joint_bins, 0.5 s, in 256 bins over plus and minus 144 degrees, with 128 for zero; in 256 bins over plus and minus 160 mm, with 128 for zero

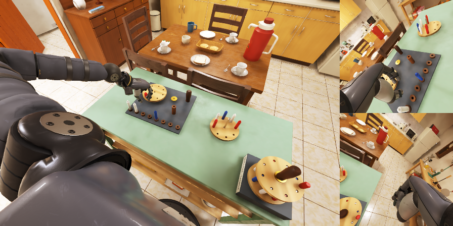R joints -25 131 31 114 94 -49 53, 530 -275 406, 0 0 -100, 100 0 0, 0, tips 21 44 80, 18 48 125, 6 44 75, -10 40 66, -23 39 60. L joints 45 97 -75 110 85 -23 -2, 418 461 138, 0 0 -100, -96 28 0, 22, tips 15 -28 125, 24 -66 126, 7 -65 125, -10 -40 66, -21 -39 59. Torso joints 829. Base. Head 39 52. Camera 108 47 673, 47 38 -79, 63 -78 0

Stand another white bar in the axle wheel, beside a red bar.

128 128 128 128 128 128 128 0 128 128 128 128 128 128 128 128 128 128 128 128 128 128 128 127 130 122 122 145 134 110 60 128 128 128 128 128 128 128 128 128 128 128 128 128 128 128 128 128 128 128 128 128
